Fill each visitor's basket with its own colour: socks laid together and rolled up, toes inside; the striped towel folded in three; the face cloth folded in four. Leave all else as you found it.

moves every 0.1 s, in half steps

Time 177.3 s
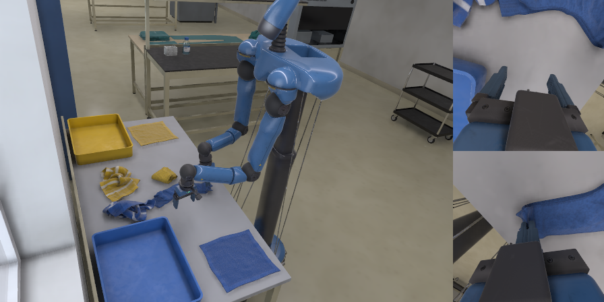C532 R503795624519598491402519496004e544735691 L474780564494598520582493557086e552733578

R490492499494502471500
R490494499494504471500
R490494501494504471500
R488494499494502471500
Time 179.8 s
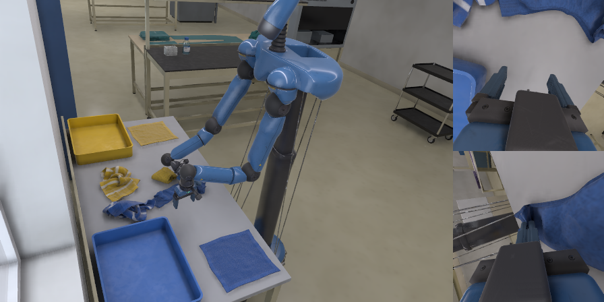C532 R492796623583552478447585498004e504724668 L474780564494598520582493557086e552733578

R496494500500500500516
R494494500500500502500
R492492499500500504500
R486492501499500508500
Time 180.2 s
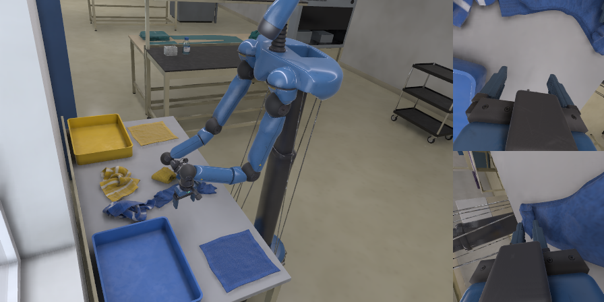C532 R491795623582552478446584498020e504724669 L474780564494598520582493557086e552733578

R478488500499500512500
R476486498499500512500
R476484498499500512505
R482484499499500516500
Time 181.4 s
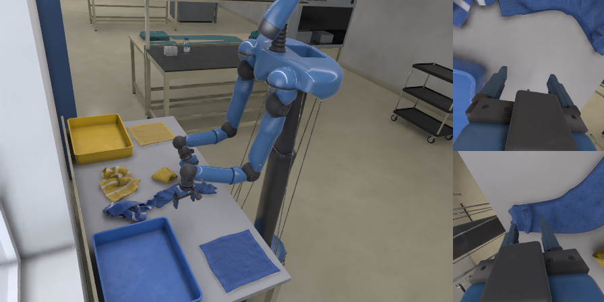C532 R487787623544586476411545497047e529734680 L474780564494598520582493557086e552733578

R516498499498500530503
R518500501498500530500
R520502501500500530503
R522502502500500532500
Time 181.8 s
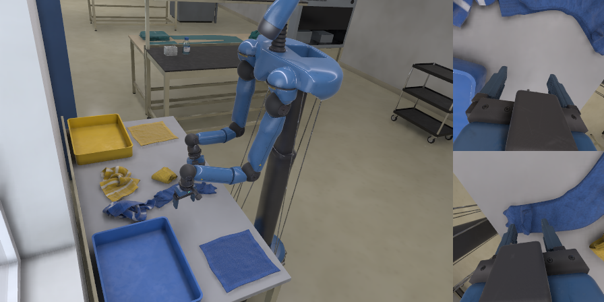C532 R491786623523594475403523496053e540735687 L474780564494598520582493557086e552733578

R524500502498500532503
R526500502498500530500
R528500500498500530503
R532500500500500532500
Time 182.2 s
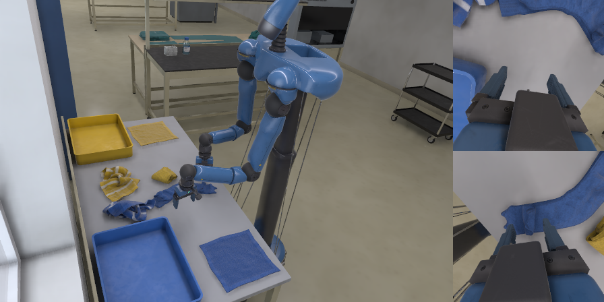C532 R497787624500597474400499496059e551734697 L474780564494598520582493557086e552733578

R532498502500500530500
R526498502498500524500
R520500501499498518500
R510500501
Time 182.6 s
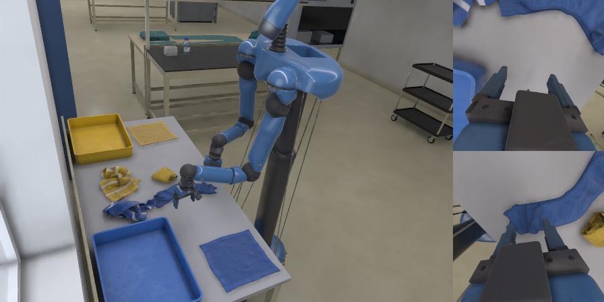C532 R502786624482595474402480496059e554732708 L474780564494598520582493557086e552733578

R504500500498500502500
hold
hold
R504508498506500496494
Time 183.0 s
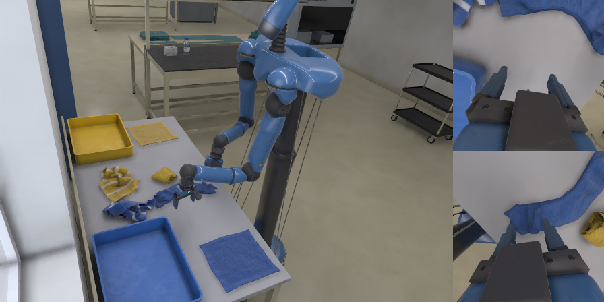C532 R503786624481594473402479496059e555732709 L474780564494598520582493557086e552733578

R508518499513502491480
R512526499517502485500
R514532499521502483471
R512532499521502483500
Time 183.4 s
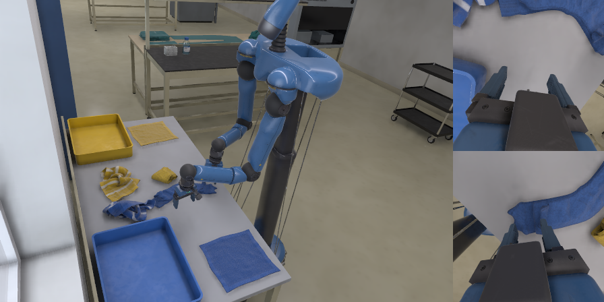C532 R505792624489598485401489495042e550734702 L474780564494598520582493557086e552733578

R508530501519502487500
R506528500513502491500
R504528500509502493500
R502526502506500494500
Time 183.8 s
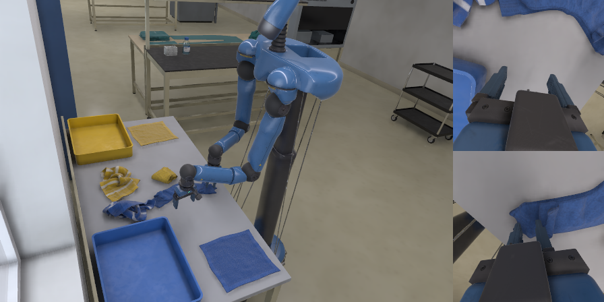C532 R507799624497600496400497496030e547735696 L474780564494598520582493557086e552733578

R502524500506500496500
R502518500504500496500
R500512500504500498500
hold
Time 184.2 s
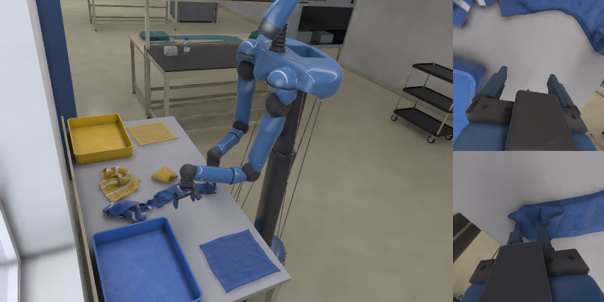C532 R507802624499600500400499496030e545735694 L474780564494598520582493557086e552733578

hold
hold
R500504500500500498493
hold
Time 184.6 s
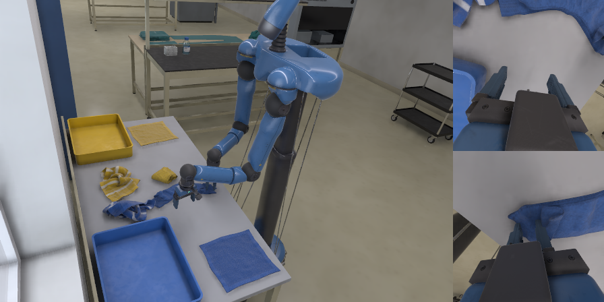C532 R507802624499600500400499496030e545735693 L474780564494598520582493557086e552733578

R502504500
R502504500498500500504
hold
hold
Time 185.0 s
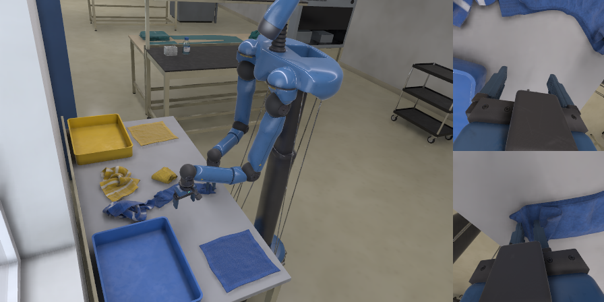C532 R507802623499600500400499496023e545735693 L474780564494598520582493557086e552733578

R502504502500500498496
R504504502
R506504502500500500490
R508504503
R508504503500500498495
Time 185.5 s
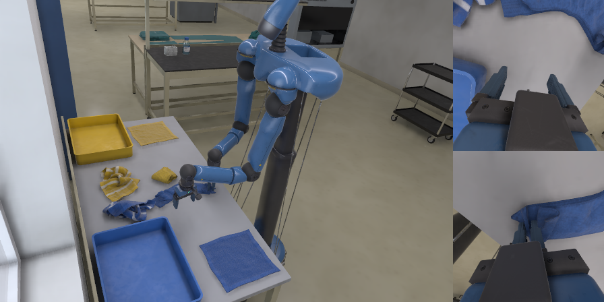C532 R508802624499600500400499496014e545735694 L474780564494598520582493557086e552733578

R508504503
R508504501500500498495
R510504501
R510504503
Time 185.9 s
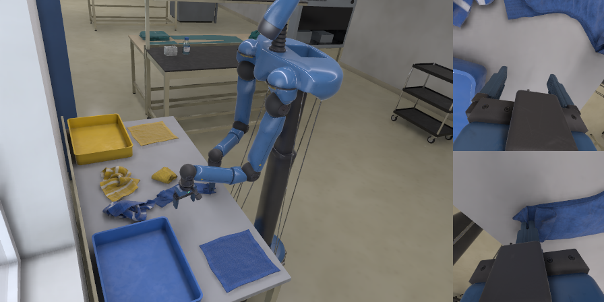C532 R509802624499600500400499496004e545735694 L474780564494598520582493557086e552733578

R508504503
hold
hold
hold
hold
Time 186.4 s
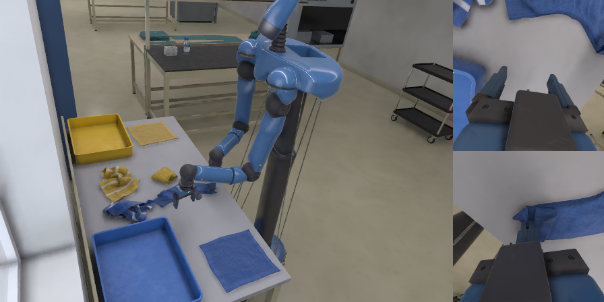C532 R510802624500600500400500496004e546735694 L474780564494598520582493557086e552733578

R500494502496500494500
R496484502493500487500
R492472499489500479500
R490464499488502475500
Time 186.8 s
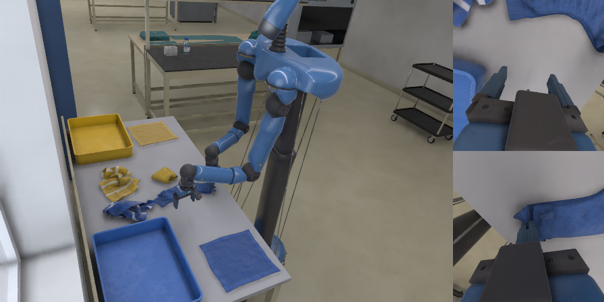C532 R509798624511599494401511496004e546735694 L474780564494598520582493557086e552733578

R488470499490502471500
R488480499492502471500
R486486501492502471500
R486488501494502469500
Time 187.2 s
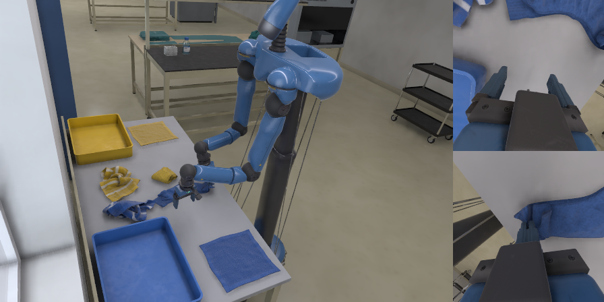C532 R506794624532594487405532496004e543735689 L474780564494598520582493557086e552733578

R484490499494504469500
R484492499494504469500
R484492499494504471500
R482492499494502471500
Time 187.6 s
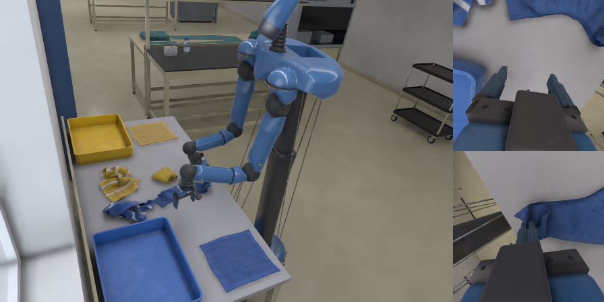C532 R502792624552583482415553497004e536735683 L474780564494598520582493557086e552733578

R480494499496502470500
R478496500496504470500
R476502500498504470500
R476508498500502470500
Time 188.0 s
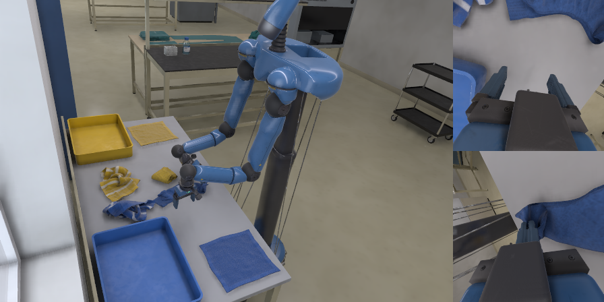C532 R497792623570568479430571497004e524732677 L474780564494598520582493557086e552733578

R474514498500502470500
R474518498498502472500
R478516498500502478500
R486512501501500484500
